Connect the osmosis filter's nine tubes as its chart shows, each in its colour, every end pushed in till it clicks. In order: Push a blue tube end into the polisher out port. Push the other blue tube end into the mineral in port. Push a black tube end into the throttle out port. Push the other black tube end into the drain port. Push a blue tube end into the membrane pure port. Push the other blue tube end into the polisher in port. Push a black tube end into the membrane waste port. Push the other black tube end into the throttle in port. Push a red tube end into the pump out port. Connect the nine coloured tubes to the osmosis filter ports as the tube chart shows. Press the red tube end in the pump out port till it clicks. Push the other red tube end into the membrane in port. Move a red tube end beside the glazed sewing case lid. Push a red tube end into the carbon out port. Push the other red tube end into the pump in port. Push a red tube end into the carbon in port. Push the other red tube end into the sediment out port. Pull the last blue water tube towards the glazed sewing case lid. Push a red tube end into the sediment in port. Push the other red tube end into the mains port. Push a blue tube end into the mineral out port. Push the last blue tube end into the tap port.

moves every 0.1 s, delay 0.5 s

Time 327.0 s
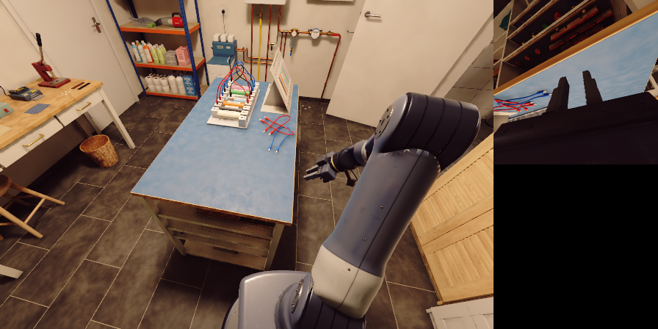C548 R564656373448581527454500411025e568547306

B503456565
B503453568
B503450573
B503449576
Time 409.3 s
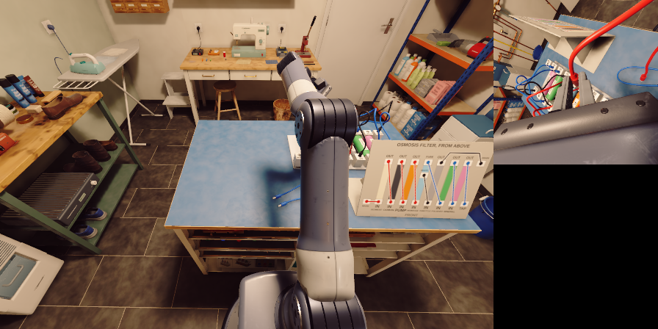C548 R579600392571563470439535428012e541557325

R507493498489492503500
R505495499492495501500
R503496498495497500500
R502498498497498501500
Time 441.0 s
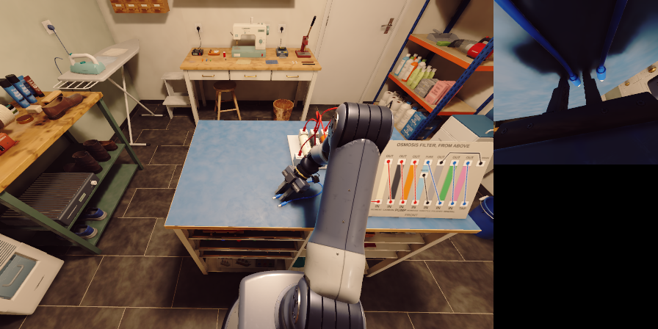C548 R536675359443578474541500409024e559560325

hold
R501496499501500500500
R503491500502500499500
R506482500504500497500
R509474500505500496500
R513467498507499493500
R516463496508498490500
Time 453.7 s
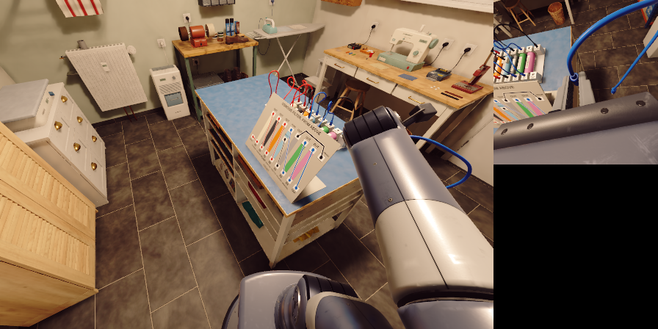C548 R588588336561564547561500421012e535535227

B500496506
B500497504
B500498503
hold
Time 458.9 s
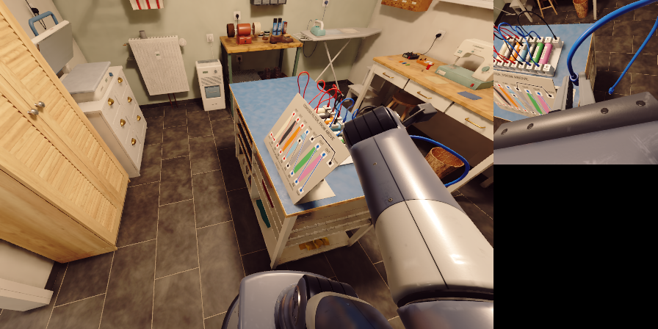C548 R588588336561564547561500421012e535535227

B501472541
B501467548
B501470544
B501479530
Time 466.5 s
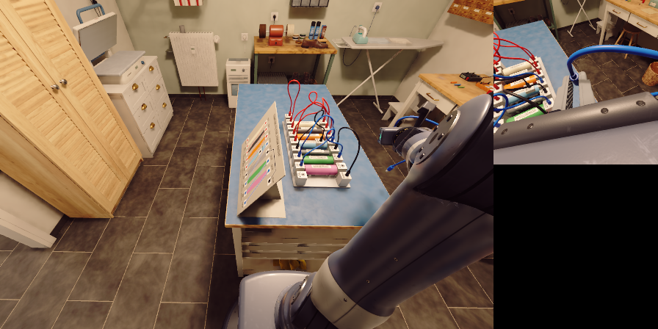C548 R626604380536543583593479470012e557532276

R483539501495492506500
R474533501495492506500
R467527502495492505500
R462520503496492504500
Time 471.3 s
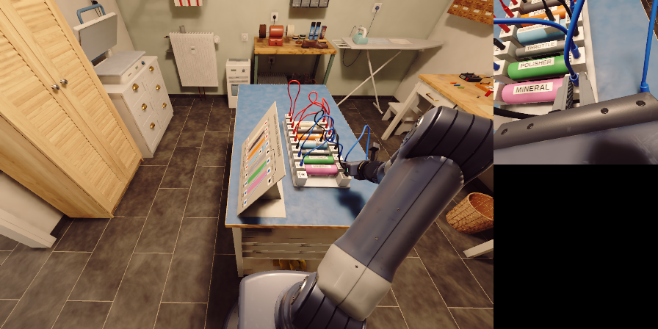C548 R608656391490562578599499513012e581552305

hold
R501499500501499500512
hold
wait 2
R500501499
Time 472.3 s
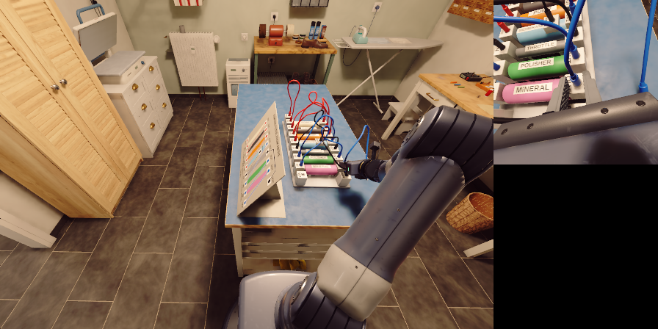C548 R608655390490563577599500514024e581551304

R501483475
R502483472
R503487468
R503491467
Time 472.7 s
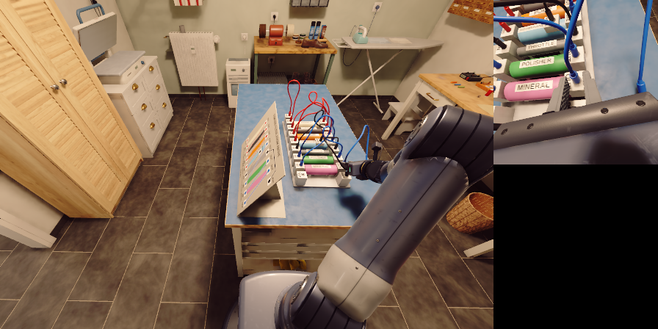C548 R608654388490563577599500514024e580550303

R503496473
R502499479
R500500487
hold
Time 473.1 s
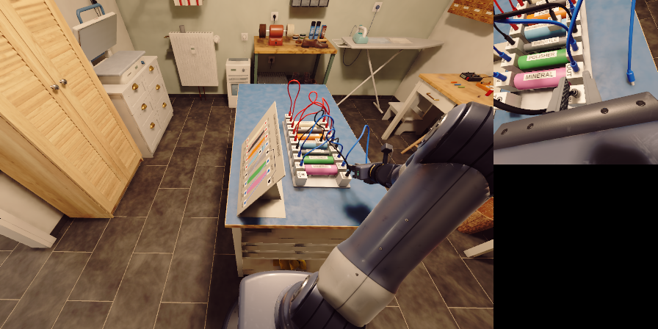C548 R609647378490562578599499513024e578545295

hold
hold
hold
hold
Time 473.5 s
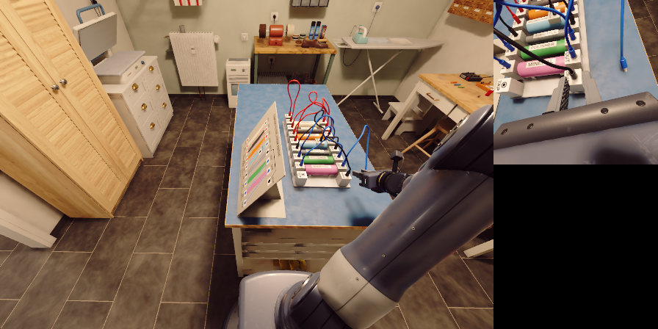C548 R610646369490562578599500513024e578542289

R499499499
hold
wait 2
R501497495499500499500
R503493488
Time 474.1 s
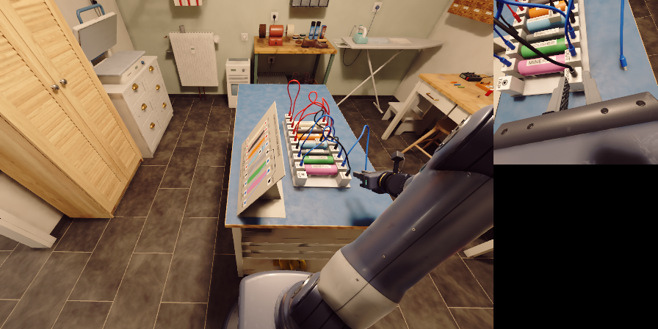C548 R610646368490562577599500514024e578542289

R507487480498499499500
R514483476497499498500
R522485479495499497500
R528491488492498496500
R531502504489497495500
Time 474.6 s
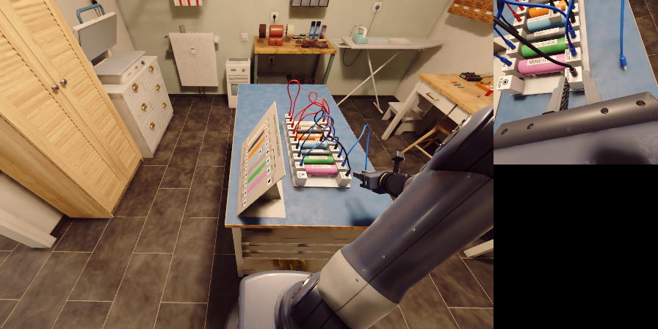C548 R610645367490563577599499514024e577541288

R533513519488497494500
R529523530487497494500
R524529535487497493500
R519532535489497493500
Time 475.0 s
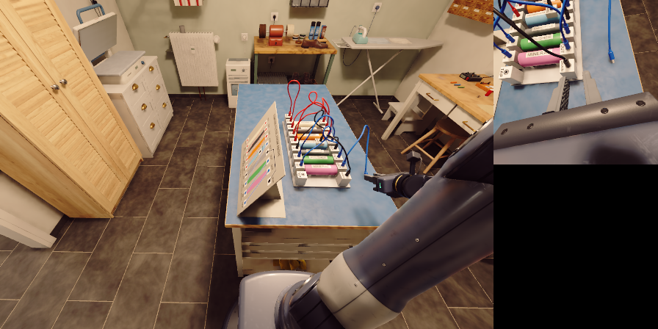C548 R617639359491567574599497515024e575538281

R514533533490498494500
R509530527493499495500
R505526520495499496500
R503518512
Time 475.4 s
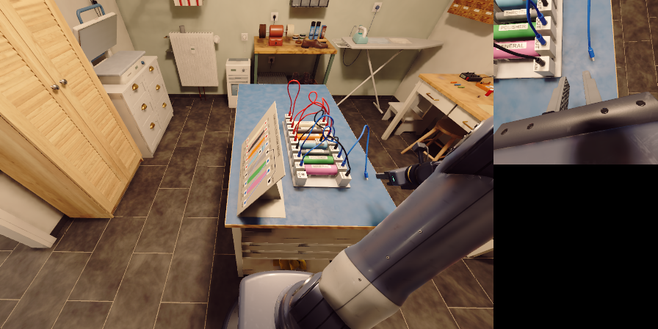C548 R630644365493579560597492521024e582544289

R501510507
R500504502
R499501500500500500500
R499499499
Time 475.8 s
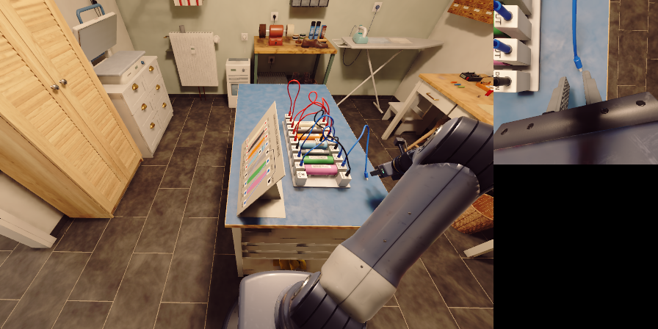C548 R637658379499588547596487526024e589556303

hold
hold
hold
hold
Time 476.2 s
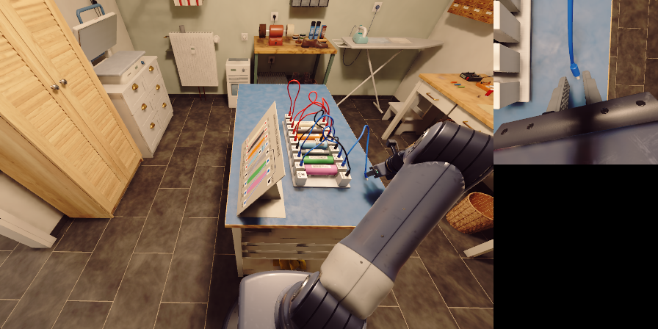C548 R638664383500589545595486527024e591560307

hold
R499499498
hold
R500499499
hold
R500501501
R499505503
R499508505
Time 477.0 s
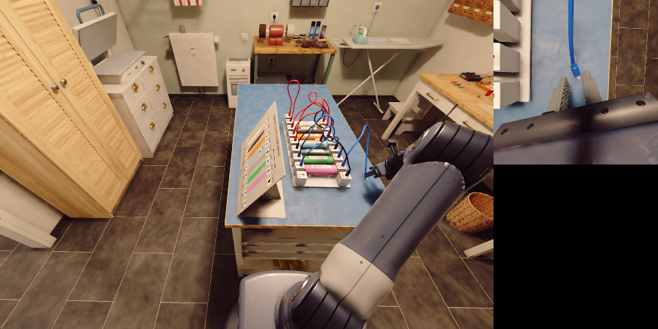C548 R637664382500589545595487527024e591560307

R499511507500501501500
R499512508
R499510508
R499508506
R499505504
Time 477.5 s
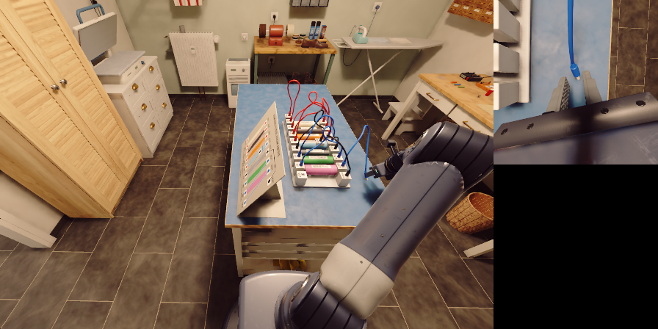C548 R638665383500589545595487527024e591561308

R499503502
hold
hold
R500499499500500500475
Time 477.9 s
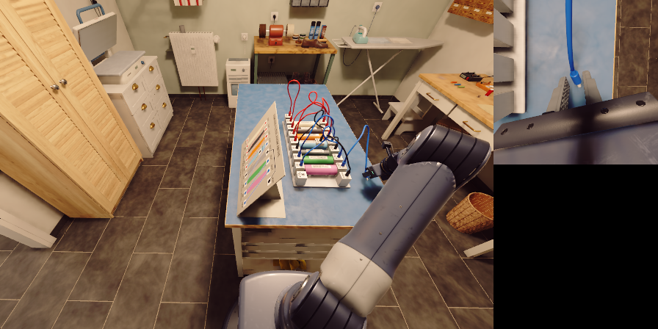C548 R637670387499589545596488526024e592565311

hold
hold
hold
hold
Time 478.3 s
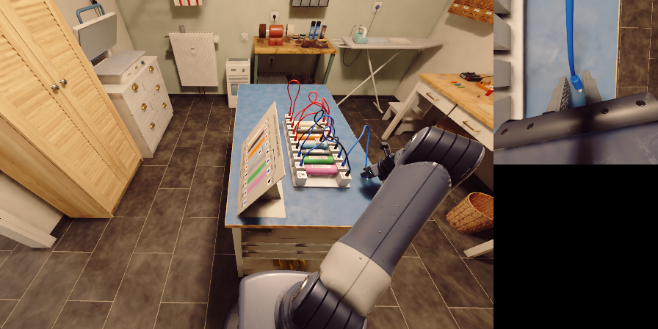C548 R637672388499589545596487526024e593567312

hold
hold
hold
R499496499
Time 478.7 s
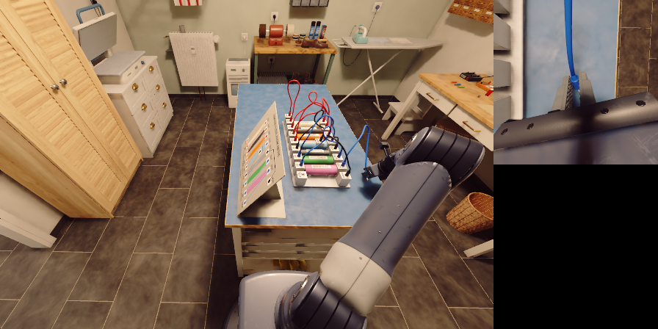C548 R637672388499589545596488526013e593567312

R500491499
R500484498
R499477496501499501500
R495470492503499501500
R491466489504499502500
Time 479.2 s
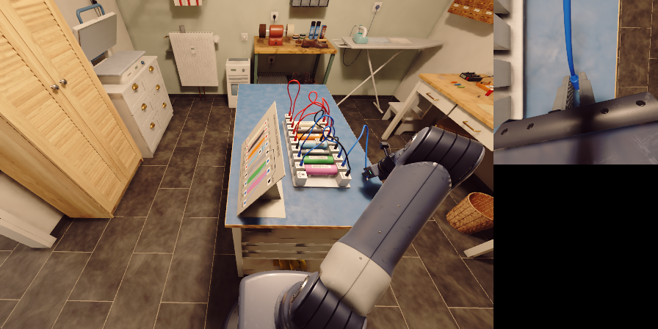C548 R637672388499589545596488526012e593567312

R484465486505498503500
R478467482507498505500
R471472477509497506500
R467477474511496506500
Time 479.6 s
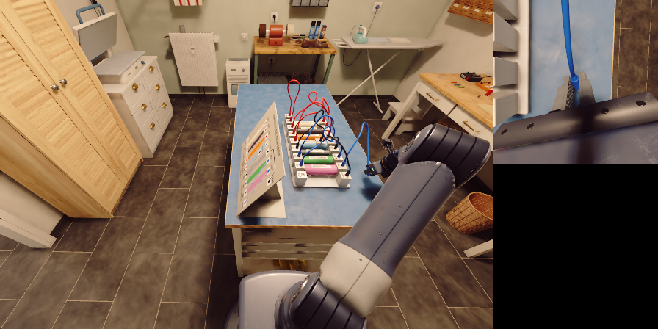C548 R637666387499589545596488527012e591563310

R462481474512496507500
R459485475512497508500
R456489481513496508500
R454492488514496508500
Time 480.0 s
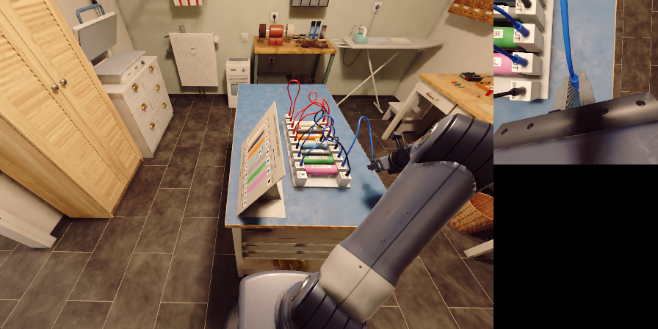C548 R631651381494585553596490528012e586552301

R455495499514496508500
R456499509514496508500
R460505517514496507500
R466510521512497506500
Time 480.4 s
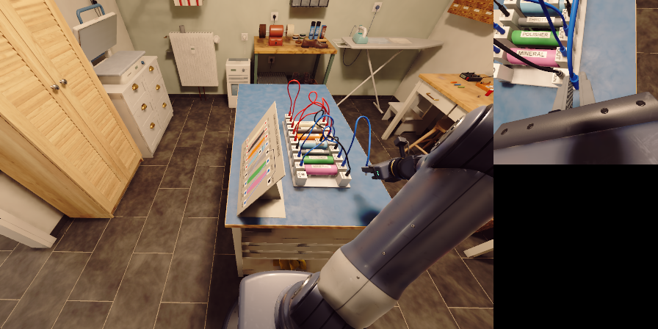C548 R615642371483573566595494531012e578542290

R474513519509498505500
R482514515507498503500
R489512508504499502500
R495508503
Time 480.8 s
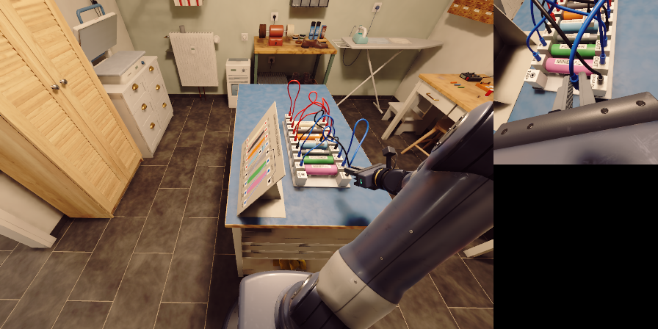C548 R596640370472555578594499535012e575540288

R498504501
hold
R500500499
hold
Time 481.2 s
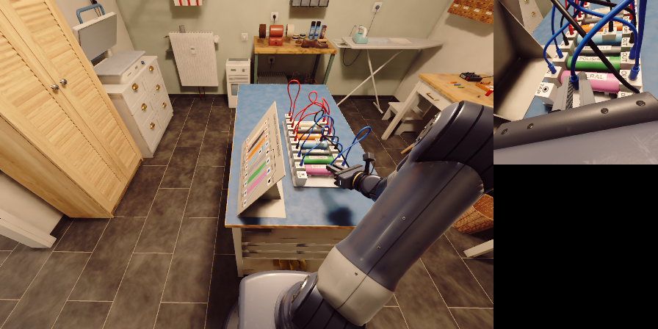C548 R584645377465541584592500538012e578546298

hold
hold
hold
hold
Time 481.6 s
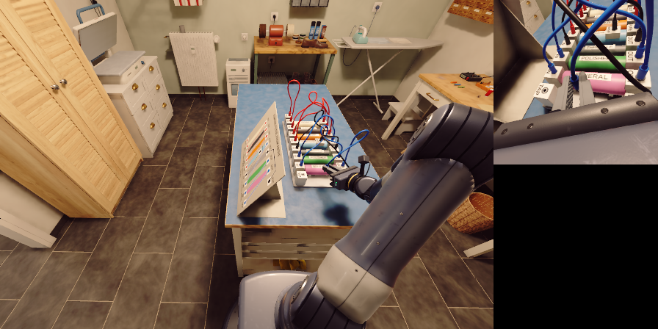C548 R582648379465540585592500538012e579548300

hold
R494500500
R487500500
R478500500
R473500500499499499500
R471501500
R471501500
R473502500
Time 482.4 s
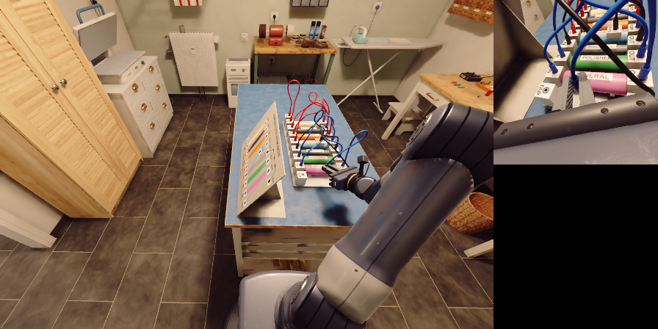C548 R581648379465540585592500538012e579548301

R476503500499499499500
R485504500
R493504499
hold
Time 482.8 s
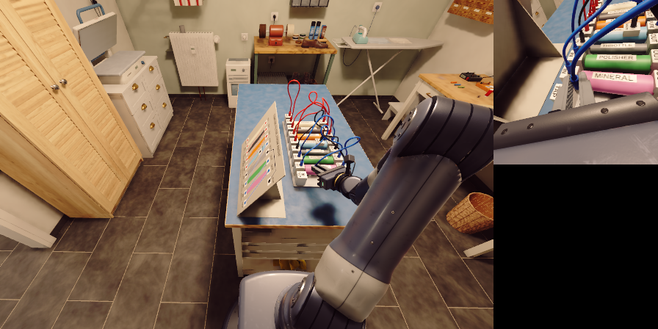C548 R570648379465541584592500539012e573546302

hold
R500500500
hold
hold
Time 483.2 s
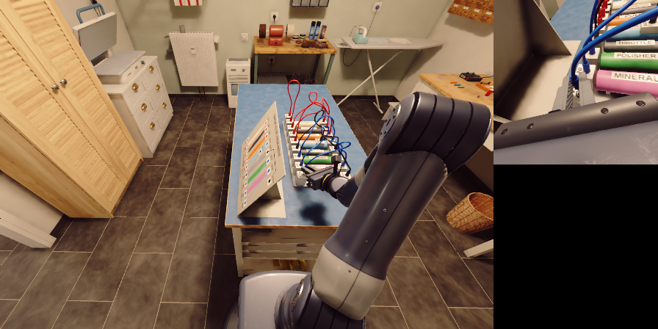C548 R561650379465542583592499539012e568545304

hold
R500501499
R500503499501501500500
R500505499
R500505499
R500505499
R500506500
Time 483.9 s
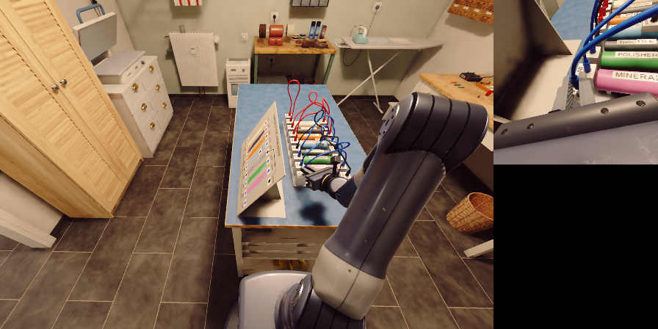C548 R561651379465542583592499539012e568546305

R500508500
R500508501
R500507501
R500508501
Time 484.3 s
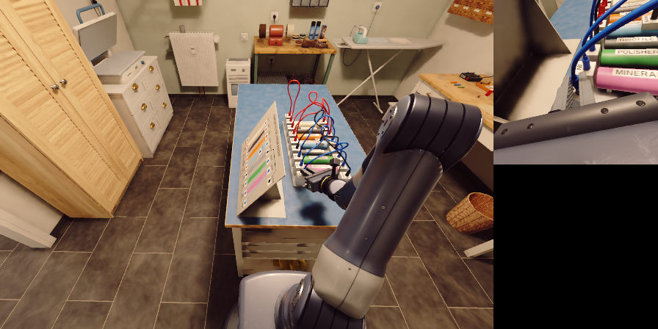C548 R561652379465541584592499539012e569547306

R500510501
R500511501
R500511501
R500500501500500500500
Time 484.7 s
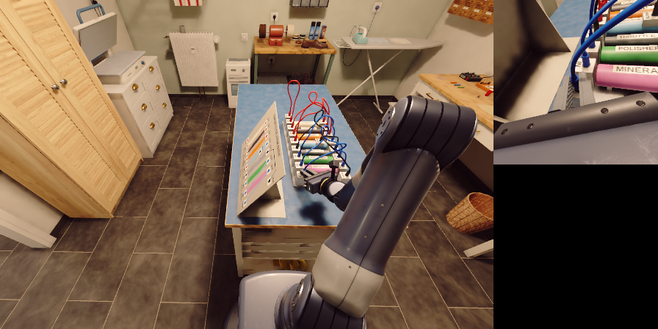C548 R561654379465541584592499539012e570549308

R500501501498500499500
hold
hold
hold
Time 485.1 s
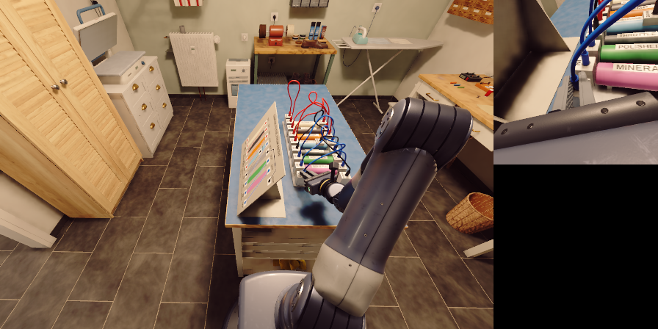C548 R561656379465539585592499539012e572550310

hold
R500500500500500500500
hold
hold
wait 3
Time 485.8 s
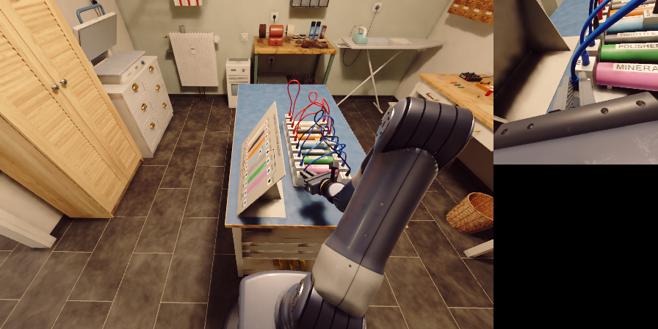C548 R561655378465541584592499539012e571550309

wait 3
R500500500500500500512
hold
hold
R500499499
R500499498
R502498495499500499500
R504495490
R508491481
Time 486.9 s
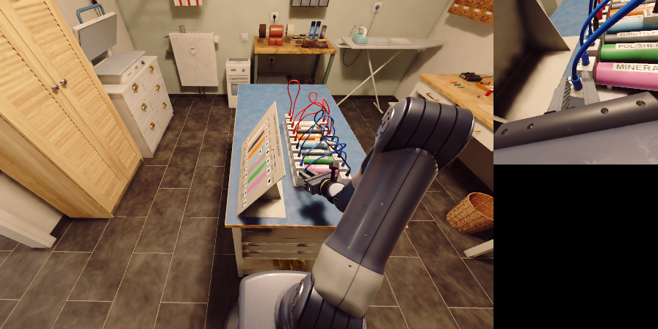C548 R561656378465541584592500539024e571550309

R511486474
R512481471
R512477469
R512473468
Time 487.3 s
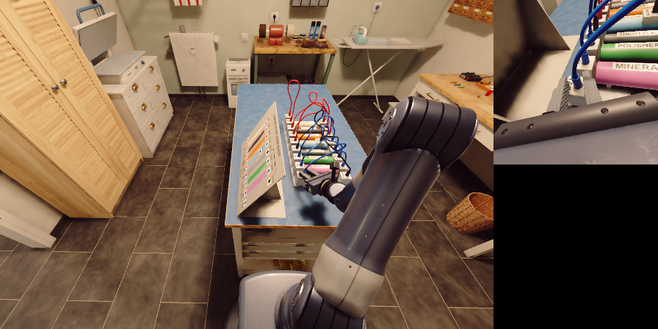C548 R562655377465542584592499539024e571549308

R513469468
R512468469
R512467470
R512468472
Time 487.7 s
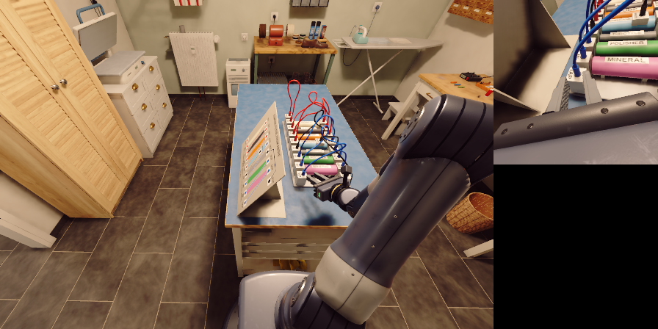C548 R566648366465542584592499539024e572544298

R510472475
R507480482
R505487489500500500500
hold
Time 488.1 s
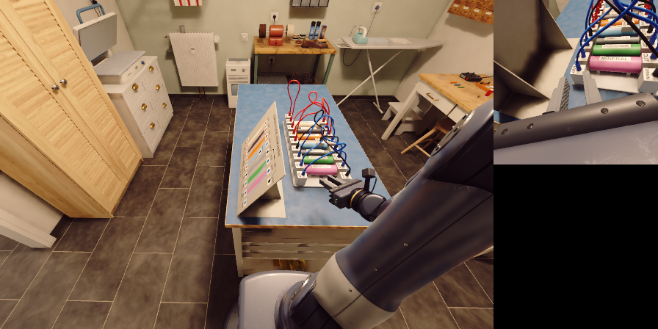C548 R572635352465541584592499539024e566535281

R501498500
hold
hold
hold
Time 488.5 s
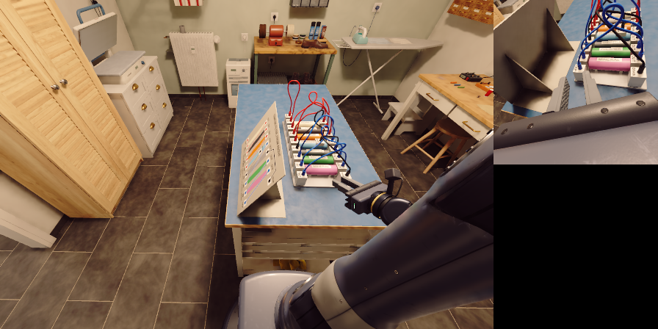C548 R576624343465541584592499539024e557530268

hold
hold
hold
hold
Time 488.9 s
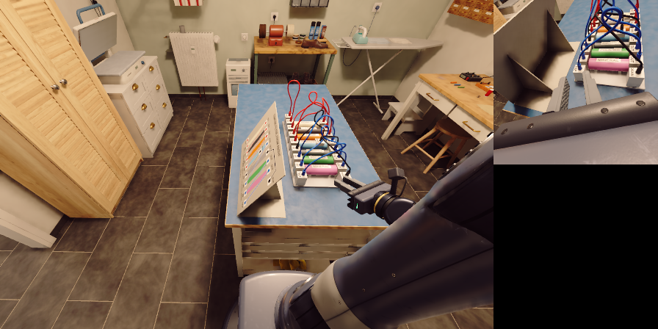C548 R576623342465541584592499539024e555530267

hold
hold
hold
hold
